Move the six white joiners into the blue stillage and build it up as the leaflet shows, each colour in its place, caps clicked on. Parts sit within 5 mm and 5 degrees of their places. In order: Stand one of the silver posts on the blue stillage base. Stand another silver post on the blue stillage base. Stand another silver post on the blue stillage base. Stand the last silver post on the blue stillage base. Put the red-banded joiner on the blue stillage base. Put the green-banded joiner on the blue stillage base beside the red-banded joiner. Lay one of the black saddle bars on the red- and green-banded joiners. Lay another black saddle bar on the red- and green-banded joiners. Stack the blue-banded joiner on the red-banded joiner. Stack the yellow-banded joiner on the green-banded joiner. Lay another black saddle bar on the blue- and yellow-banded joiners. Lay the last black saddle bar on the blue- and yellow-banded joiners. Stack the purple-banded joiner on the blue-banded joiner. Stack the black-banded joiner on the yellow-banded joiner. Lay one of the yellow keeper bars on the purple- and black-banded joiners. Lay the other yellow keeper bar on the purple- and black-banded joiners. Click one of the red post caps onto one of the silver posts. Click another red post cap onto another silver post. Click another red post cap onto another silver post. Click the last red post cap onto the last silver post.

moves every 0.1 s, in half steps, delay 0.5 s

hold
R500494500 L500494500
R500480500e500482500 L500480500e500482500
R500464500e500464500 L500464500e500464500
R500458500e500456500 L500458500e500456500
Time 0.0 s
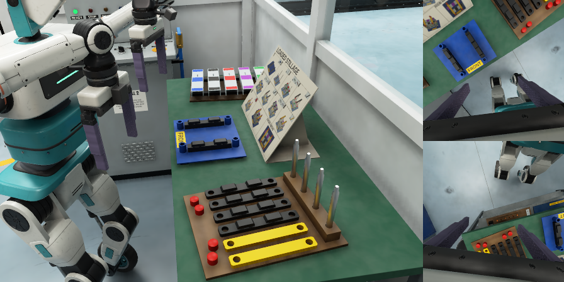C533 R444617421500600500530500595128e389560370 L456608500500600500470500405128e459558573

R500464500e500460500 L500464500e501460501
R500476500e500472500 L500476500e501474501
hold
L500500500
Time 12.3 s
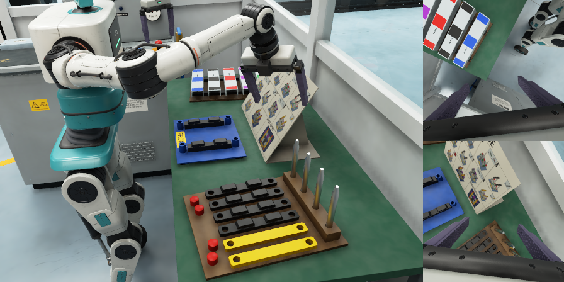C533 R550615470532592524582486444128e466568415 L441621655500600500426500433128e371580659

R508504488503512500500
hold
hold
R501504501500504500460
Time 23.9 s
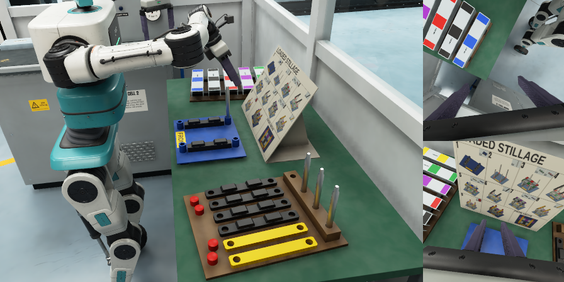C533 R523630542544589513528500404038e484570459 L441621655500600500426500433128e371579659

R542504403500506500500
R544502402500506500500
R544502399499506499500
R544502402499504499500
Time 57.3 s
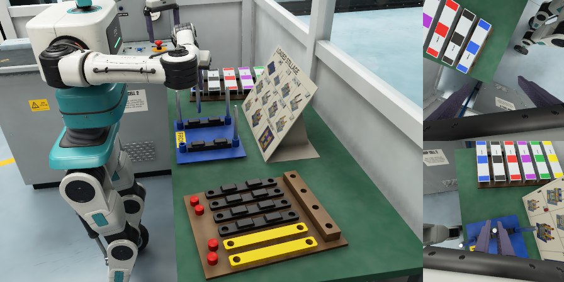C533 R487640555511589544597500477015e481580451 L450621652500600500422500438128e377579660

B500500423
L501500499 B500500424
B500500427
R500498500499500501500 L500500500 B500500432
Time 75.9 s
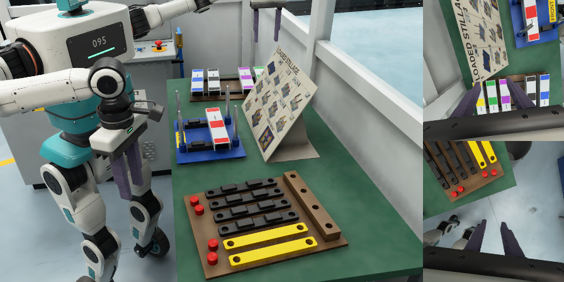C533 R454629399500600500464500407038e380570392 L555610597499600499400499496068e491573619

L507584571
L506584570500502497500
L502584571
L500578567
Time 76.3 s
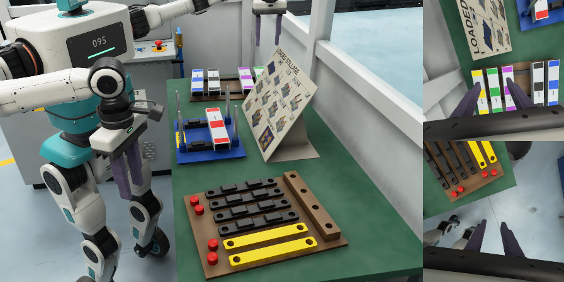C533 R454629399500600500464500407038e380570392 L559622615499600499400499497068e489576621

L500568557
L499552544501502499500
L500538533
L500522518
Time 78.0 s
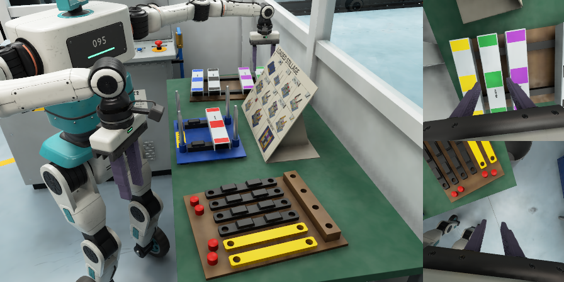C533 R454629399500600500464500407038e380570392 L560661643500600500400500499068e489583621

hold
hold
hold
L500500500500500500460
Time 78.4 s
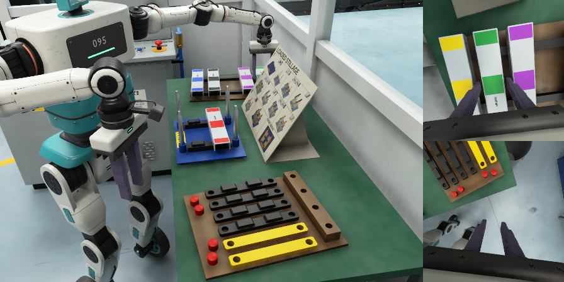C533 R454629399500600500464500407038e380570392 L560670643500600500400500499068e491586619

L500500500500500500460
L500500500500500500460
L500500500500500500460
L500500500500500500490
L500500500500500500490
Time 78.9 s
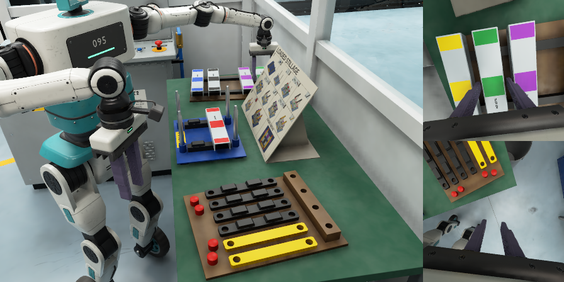C533 R454629399500600500464500407038e380570392 L560672643500600500400500499068e491586618

L500496500500500500490
L500486500
L500474500
L500462500
L500454500
L500452500
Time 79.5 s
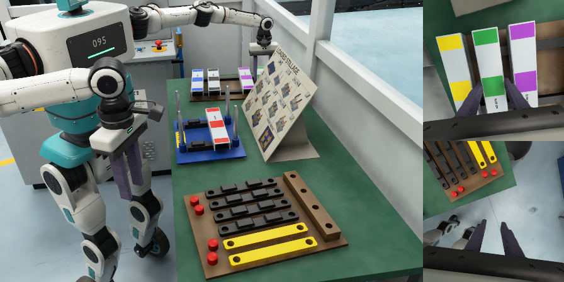C533 R454629399500600500464500407038e380570392 L560672643500600500400500499056e491586618

L500464500
L500484500
L500496500
hold
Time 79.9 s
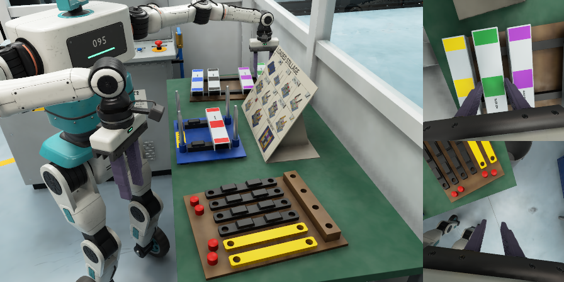C533 R454629399500600500464500407038e380570392 L560666643500600500400500499056e490584620

hold
B500500503
B500500512
B500500525
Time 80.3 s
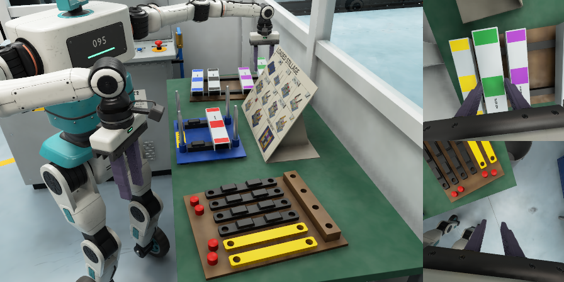C533 R454629399500600500464500407038e380570392 L560660644500600500400500499056e489583621

R501500501 L497500503 B500500539
B500500550
R501500501 L498498504 B500500559
B500500566
R501500501 L499498501 B500500572
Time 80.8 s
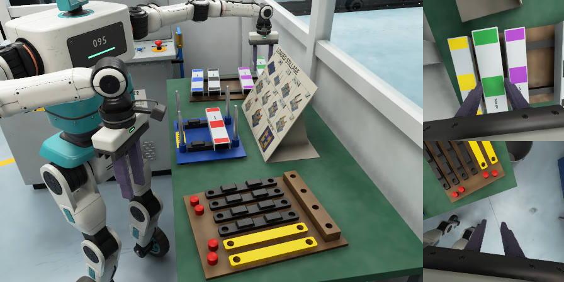C533 R456629400500600500465500406038e382570392 L558660646500600500400500498056e488583623

B500500575
L499498501500498500500 B500500575
B500500572
B500500566
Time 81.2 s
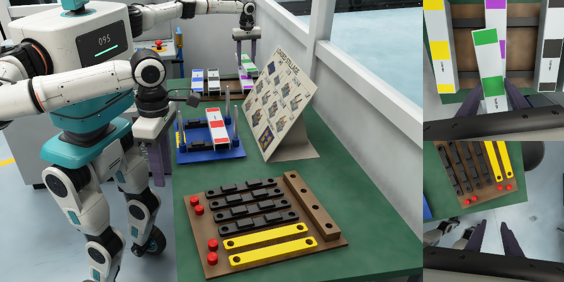C533 R473629411500600500479500402038e401570392 L539660669500600500401500483056e472583636

B500500559
L500498497 B500500550
R499500499 B500500540
L481500503 B500500528
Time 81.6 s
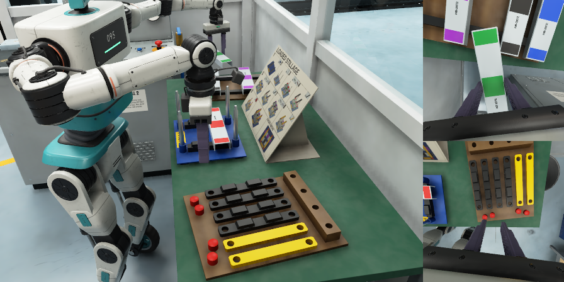C533 R496629433499600500501500400038e430570398 L502660699500600500408500461056e445582652

R497498497 L468500510501486510490 B500500515
R495496497 L465500509499484511490
L461502511501480513490
L461502511499478511490
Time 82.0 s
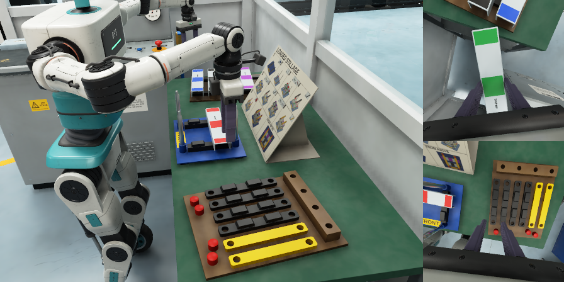C533 R511629454499600500519500402038e453570408 L471660716503600500415503447056e420582660

L461502511499480511490
hold
hold
R497498500
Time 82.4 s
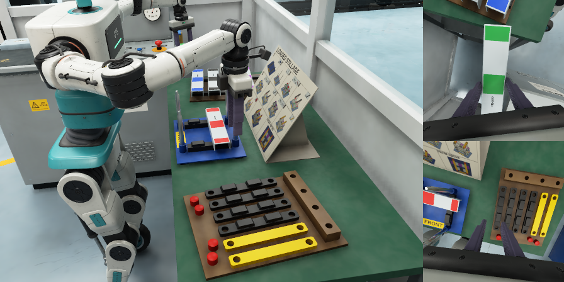C533 R515629460499600500524500403038e458570411 L464659719505600500414504449062e414582661

L461502511501478510500
hold
hold
L508492485500502500500
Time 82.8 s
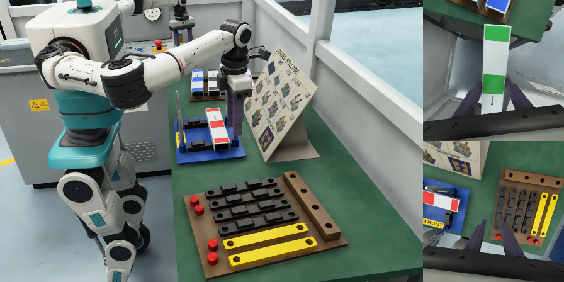C533 R515629460499600500524500403038e458570411 L464660719504600500414503449062e415583661

L519488467
L534484445500498500500
L536482433499500501490
R500500497 L549478416499504501490
L552476408499506501460
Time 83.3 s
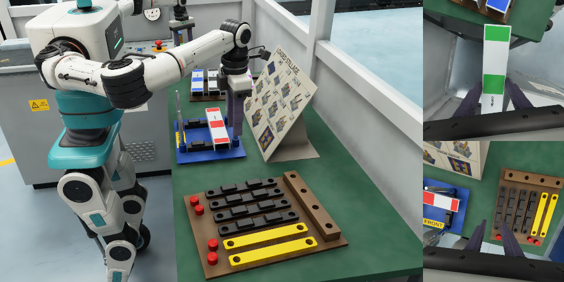C533 R515629460499600500524500403038e458570411 L464660719504600500414504449062e414582661

L548474404499506501490
L544474405499506501490
R501500501 L539476403497506500490
L538476402497506500500
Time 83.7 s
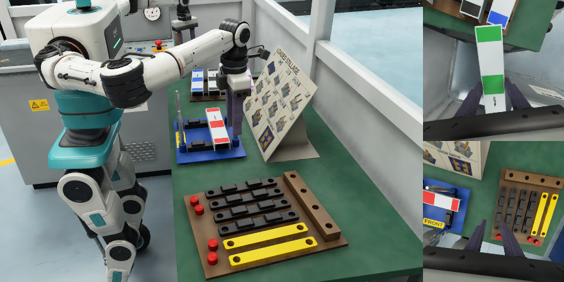C533 R515629460500600500525500403038e458570411 L470657709504600501413504451056e409581662

L535476401499506501500
L534476400500506500500
L531476397500506500500
L527476398499506501500
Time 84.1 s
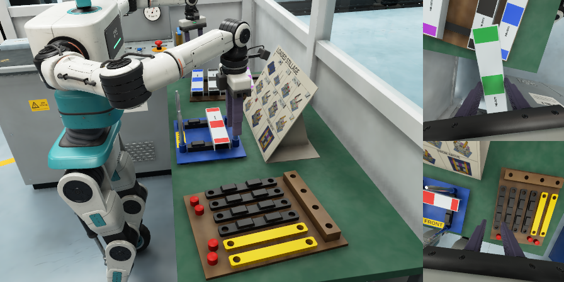C533 R514629460500600500524500403038e458570411 L481652689503600501411503455056e408581662

Re501500501 L524476398497508500500e534494493
L520476396497508500500e537494491
L519474395499506501500e542496490
L516476395499506501500e547496487
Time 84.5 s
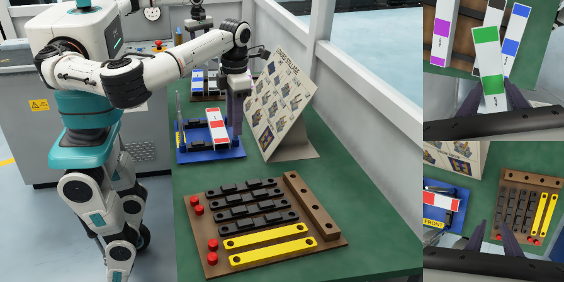C533 R515629460500600500524500403038e458570411 L489647667503600501409503459056e411581661

L513476395499506501500e549494483
L510478394499506501500e554494479
L507476394500506500500e555494478
L503476395500508500500e558490472
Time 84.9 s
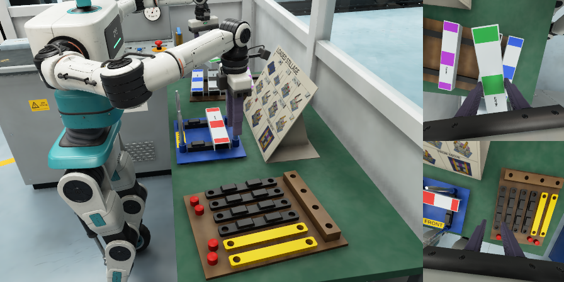C533 R515629460500600500524500403038e458570411 L494642645503600500407503463056e419580660

L500474395499508501500e558488469
L499476394499506501500e560488465
L496476394499506501500e562488458
L492480395499508501500e561486454
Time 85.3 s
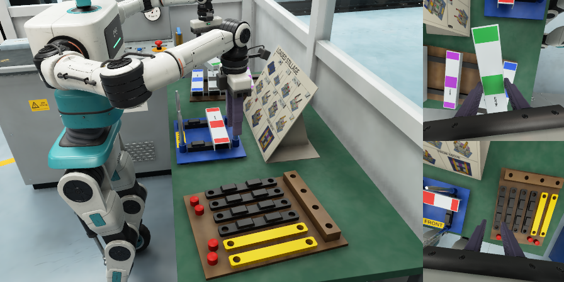C533 R515629460500600500524500403038e458570411 L497637621502600500406502467056e430579657

L489486395500508500500
L488492393499506499500
L483498394499506501500
L480498394499508501500
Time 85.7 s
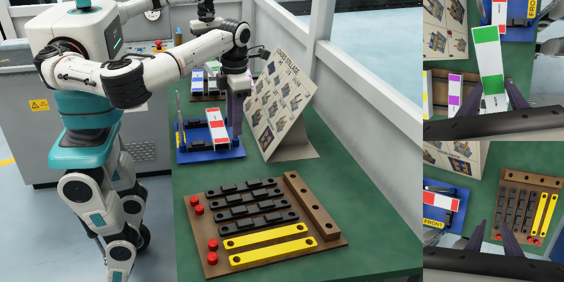C533 R515629460500600500524500403038e458570411 L498632598502600500404502472056e443577650

L478498394499508501500
L473498395499508501500e547486426
L471498395499508501500
L470500398499506499500
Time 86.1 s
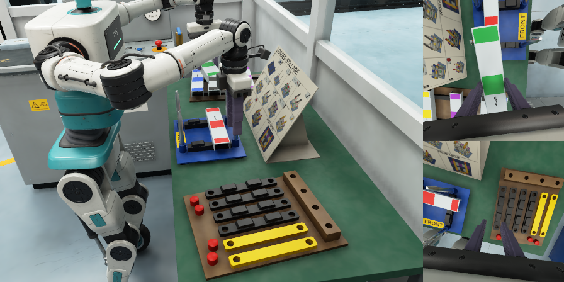C533 R515629460500600500524500403038e458571411 L496629575502600500403502477056e457574639

L471500411499506499500
L474498426499506501500
L480498445499504501500
L485498462
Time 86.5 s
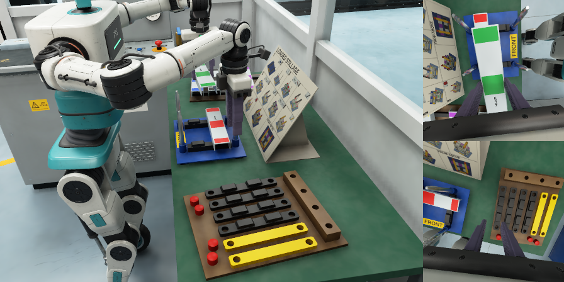C533 R515629460500600500524500403038e458570411 L491629552500600500402500482056e468572623

L491498481499502499500
hold
hold
hold
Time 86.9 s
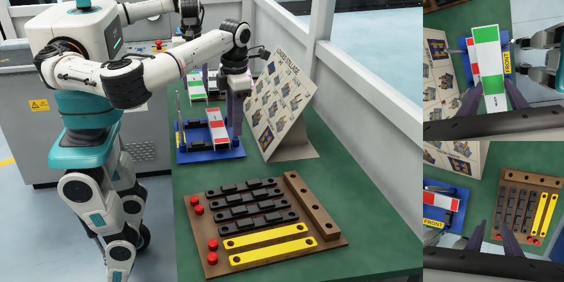C533 R515629460500600500524500403038e458570411 L485629532500600500401500487056e475571606

L503500503504498502500
L504500504508498503500
L504498504508498500500
L501498504507498499500
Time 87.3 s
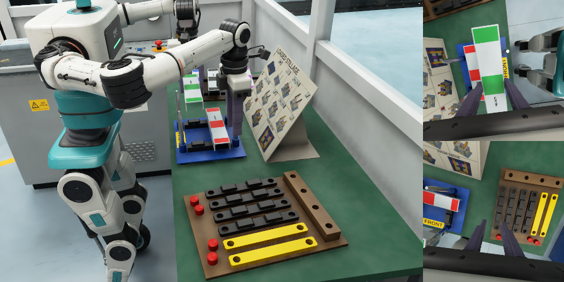C533 R515629460500600500524500403038e458570411 L482629527501600500401501489056e477571602

L500498503
hold
hold
L500512503
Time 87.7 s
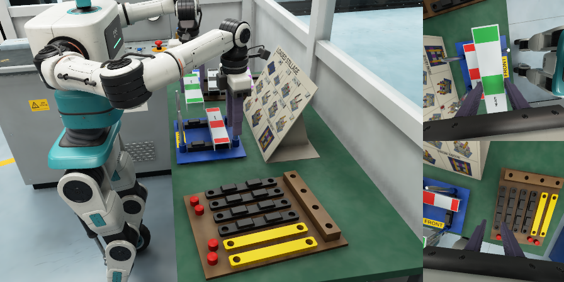C533 R515629460500600500524500403038e458570411 L483629528499600503401500488056e477571600

L498528504
L500544503
L499558501e501522501
L500574500
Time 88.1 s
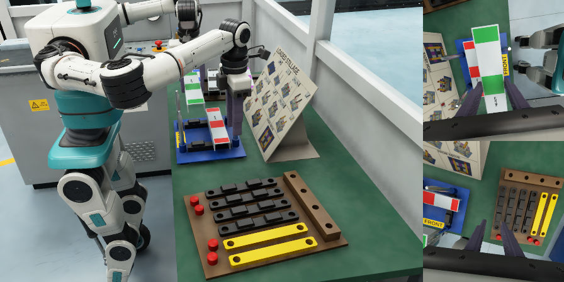C533 R515629460500600500524500403038e458570411 L483629528500600506401500487056e477570599

L500586500
L500592500
L499590501
L497572500
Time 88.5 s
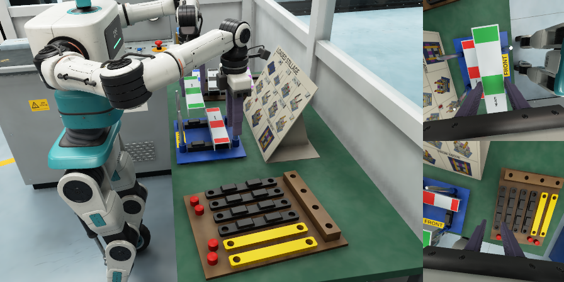C533 R515629460500600500524500403038e458570411 L483635529500600506401500487056e477573600

L499554499
L500536500
L500524500
L500514500
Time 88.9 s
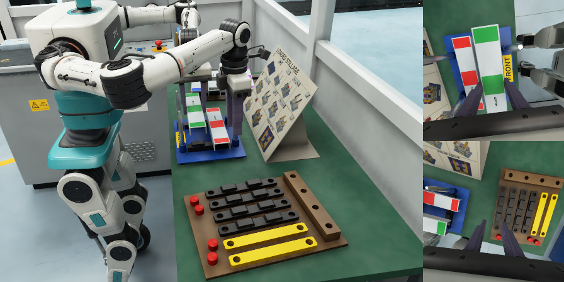C533 R515629460500600500524500403038e458570411 L483653529499600506401500487056e477582600

L500510500
hold
L500500500
hold
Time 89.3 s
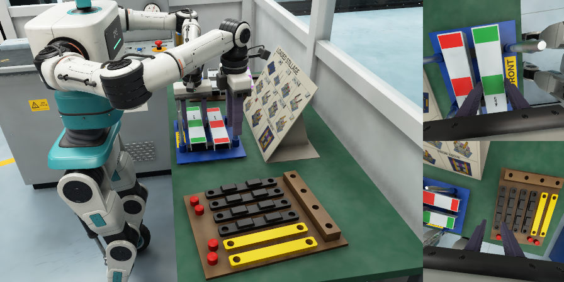C533 R515629460500600500524500403038e458570411 L483666529499600506401500487056e477589599

hold
L500502500500498500512
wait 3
R501508499500500500503 L500490500
R504524496 L500472500
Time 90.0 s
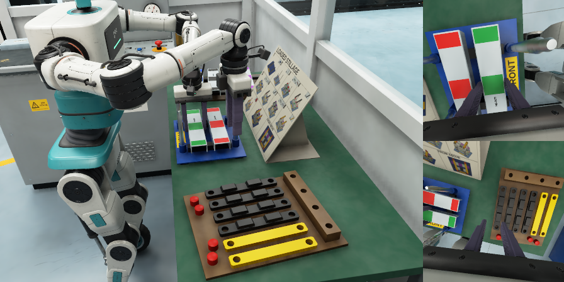C533 R515629460500600500524500403038e458570411 L483669529500600506401500487056e477591599

R506546492 L504456510e501470510
R508562488 L511446525500502500500e499460523
R509576486 L519448548e490466549
R511588485 L526460574500502500500
